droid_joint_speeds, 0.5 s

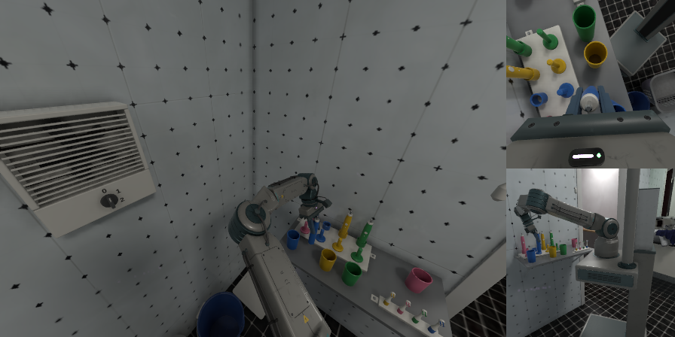R joints -45 68 -80 87 45 84 97, 572 -27 140, -26 -28 -93, -73 68 0, 27. Torso joints 517. Base. Camera 14 164 735, 86 13 -48, 15 -99 0

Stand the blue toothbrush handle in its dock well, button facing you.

[0.05, -0.25, 0.21, 0.00, -0.13, -0.66, -1.39, 0.84, -0.001, 0.000, 0.000, 0.000]
